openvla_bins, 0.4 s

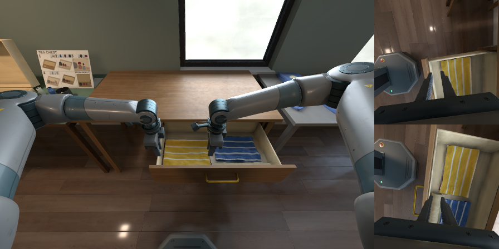R 111 127 679, 0 66 75, 0 -75 66, 26. L -138 128 678, 0 66 75, 0 -75 66, 26. Base. Head 0 45. Camera 1414, 0 -70 -71

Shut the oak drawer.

128 127 131 128 128 128 51 128 127 131 128 128 128 51 111 128 128 128 128
